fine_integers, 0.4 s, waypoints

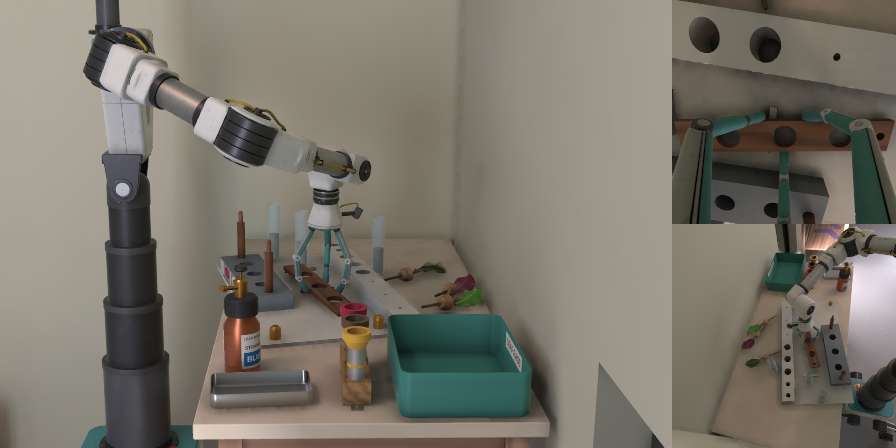R 464 -112 28, -2 5 -100, -12 -99 -5, 67, tips 0 -39 199, 34 19 199, -36 21 200. Base. Camera 442 -2296 705, 2 97 -24, 100 -2 0
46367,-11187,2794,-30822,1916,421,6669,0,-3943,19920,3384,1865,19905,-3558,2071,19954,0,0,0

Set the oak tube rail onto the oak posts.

46380,-11167,4032,-30813,1922,404,5033,0,-3102,19774,2230,1604,19709,-2333,1255,19748,-6,-4,0
